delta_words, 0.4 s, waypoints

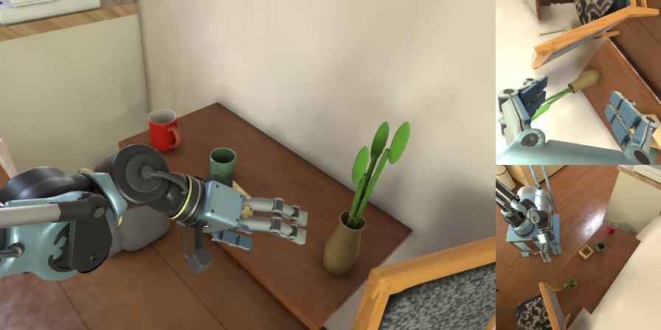R 78 480 405, 80 57 18, -59 69 41, 112. Camera 690, 5 64 76, 100 -7 0

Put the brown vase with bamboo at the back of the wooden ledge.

R right 46 down 51 away 27 tipaway 25 cw 10 tipleft 7
